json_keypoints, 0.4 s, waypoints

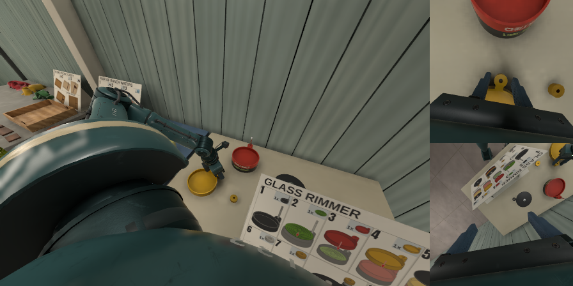R 479 -61 1342, 0 0 -100, 0 100 0, 110. L 368 367 870, 32 -7 -95, -26 -96 -2, 44. Base. Head 50 41. Camera 84 64 1420, 49 57 -66, 76 -65 0
{"right": {"points": [478.6, -60.7, 1461.5, 478.6, -125.6, 1341.5, 478.6, 4.4, 1341.5]}, "left": {"points": [329.4, 375.3, 983.2, 359.2, 335.8, 869.2, 376.1, 397.8, 870.3]}, "base": [0.0, 0.0, 0.000], "head": [0.867, 0.721]}

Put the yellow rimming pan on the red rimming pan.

{"right": {"points": [478.3, -60.6, 1461.9, 478.2, -125.5, 1341.9, 478.2, 4.5, 1341.9]}, "left": {"points": [328.8, 375.5, 971.4, 358.7, 335.9, 857.5, 375.6, 398.0, 858.6]}, "base": [-0.1, 0.0, 0.000]}
